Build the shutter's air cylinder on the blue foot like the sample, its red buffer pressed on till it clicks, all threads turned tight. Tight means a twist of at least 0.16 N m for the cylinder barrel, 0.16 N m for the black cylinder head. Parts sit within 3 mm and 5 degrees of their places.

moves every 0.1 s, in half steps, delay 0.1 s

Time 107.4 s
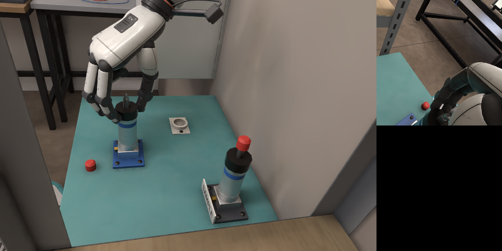C539 R478582362500600499413500450038t522537676i534596677m509596677r485561579l469560572e400516386

R498498499502512501500
hold
hold
Rt501510498i499496499m499495498
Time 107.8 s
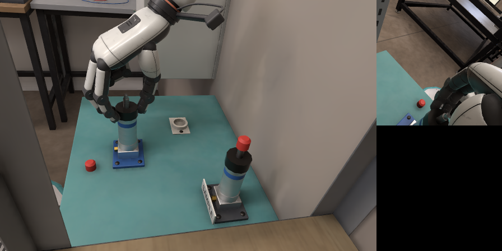C539 R478582362500600500411500454040t521535677i534596677m509597678r485561579l469560572e401517385

Rt500503500i500499500m500499500
Rt500499500i500501500m500501500
Rt500499500i500501500m500501500
Rt500498500i500502500m500502500
R498498499500498500500t500498500i500503500m500503500
R496498498500486500500t500495500i500505500m500504500r500499502l500499502
R496498498500470500500m500504500r500498506l501498505
R497498501501448498500r501495507l501497508
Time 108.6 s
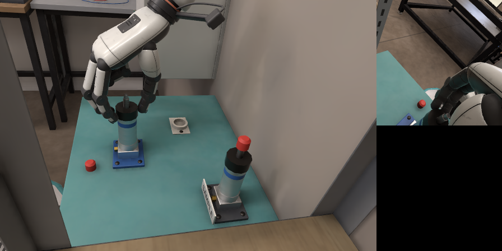C539 R477582362499600500413499450046t521533677i534600677m509601678r485561580l469560572e400517386

R499498502501428498500i500501501r500498508l501498504
R497496501499418497500r500500505l501497505
R497496501499412497500r500501505l501498504
R497496501499408497500r500500503l501499505
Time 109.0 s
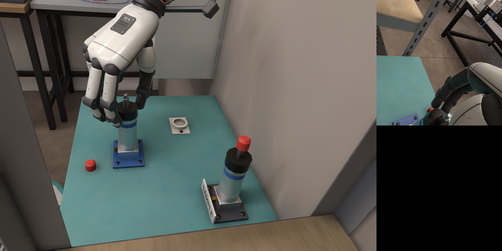C539 R478583362499600501447500415052t521530677i534603678m509603678r486557589l469556579e388509389

R497496501499406497500r500500503
R496496500500402496500r500499502
R496496500500404496500
R496496498500406496500
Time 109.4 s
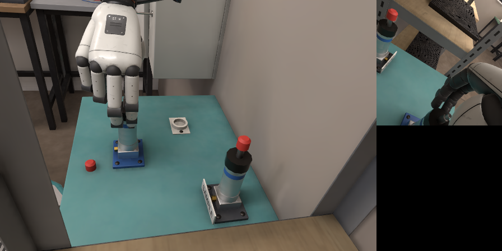C539 R477583362498600501526501403052t521530677i534603678m509603678r486557593l470555584e360499388

R496496498500414496500
R496494498500428496500
R496496498500438496500
R496498498502444496500
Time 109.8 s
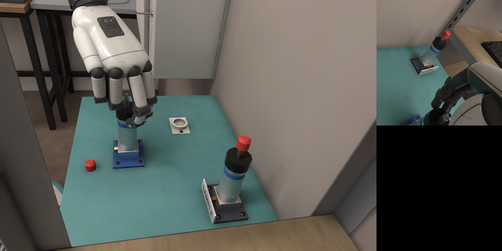C539 R477583362498600500577501436052t521530677i534603678m509603678r486557594l470555584e347498388

R497496497502448496500
R499496497502452496500
R499498497502454496500
R499498497502456496500
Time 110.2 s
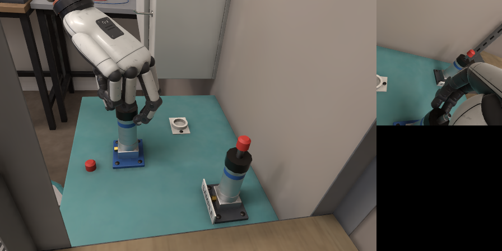C539 R477583362499600500594501466052t521530677i534603678m509603678r486557594l470555584e345498388

R499498497501456498500
R499498497501454498500
R499498497503454499500
R499498497503452499500
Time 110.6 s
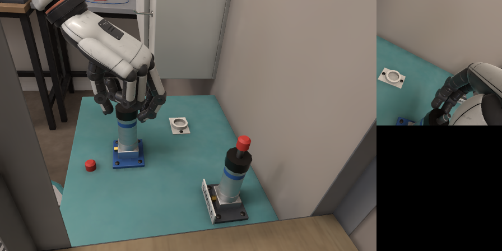C539 R477583362500600499600500500052t521530677i534603678m509603678r486557594l470555584e347498387

R500498500503452499500
R500500500502446501500
R501500498500438500500
R499500497502434501500
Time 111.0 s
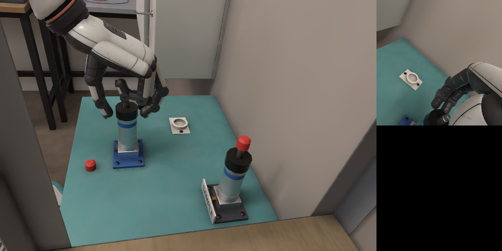C539 R477583362500600499593500538052t521530677i534603678m509603678r486557594l470555584e354499384

R498498499502426501500
R501500498502418501500
R501500498501428503500
R501500498503460503500
